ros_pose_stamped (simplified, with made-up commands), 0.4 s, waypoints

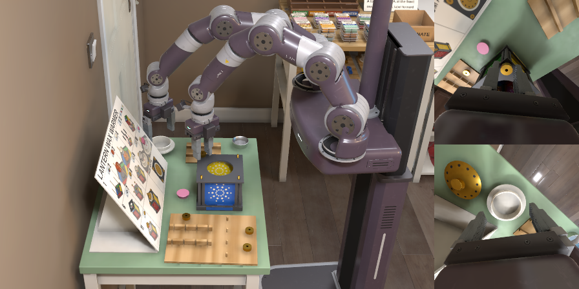R 565 -213 70, 0 0 -100, -74 -67 0, 92. L 436 5 131, -1 1 -100, -85 -53 0, 32. Base. Camera 552 1551 1213, -9 -82 -56, -100 9 1
right_pose: {position: {x: 0.5653, y: -0.2134, z: 0.0697}, orientation: {x: 0.913, y: -0.408, z: 0.000, w: 0.002}}
right_gripper: {position: 0.0924}
left_pose: {position: {x: 0.4358, y: 0.0046, z: 0.1309}, orientation: {x: -0.875, y: 0.485, z: 0.005, w: 0.001}}
left_gripper: {position: 0.0325}
base: {forward: 0.0000, left: 0.0000, turn_left: 0.000}

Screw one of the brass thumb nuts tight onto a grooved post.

right_pose: {position: {x: 0.5652, y: -0.2136, z: 0.0697}, orientation: {x: 0.913, y: -0.408, z: 0.000, w: 0.002}}
left_pose: {position: {x: 0.4360, y: 0.0047, z: 0.1309}, orientation: {x: -0.870, y: 0.493, z: 0.005, w: 0.001}}
left_gripper: {position: 0.0175}
